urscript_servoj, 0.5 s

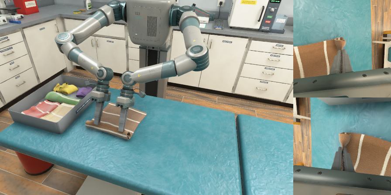R joints 73 22 -98 94 43 -71 -7, 706 -68 43, 48 0 -87, -87 1 -48, 5. L joints 77 22 -104 93 46 -67 -6, 713 77 48, 48 1 -88, 88 -2 48, 4. Torso joints 698. Base. Camera 1352 409 724, -79 -25 -56, -32 95 3
servoj([1.2739, 0.3894, -1.7140, 1.6347, 0.7509, -1.2416, -0.1137]) # right
rq_move(245) # right
servoj([1.3506, 0.3907, -1.8120, 1.6279, 0.8030, -1.1779, -0.0991]) # left
rq_move(246) # left
set_torso([0.698])
set_base([0.000, 0.000, 0.0000])

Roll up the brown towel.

servoj([1.1488, 0.4240, -1.8363, 1.8424, 0.1411, -1.3642, 0.2153]) # right
rq_move(244) # right
servoj([1.2049, 0.4161, -1.9038, 1.8413, 0.1693, -1.3620, 0.2695]) # left
set_torso([0.697])
set_base([0.000, 0.000, -0.0001])
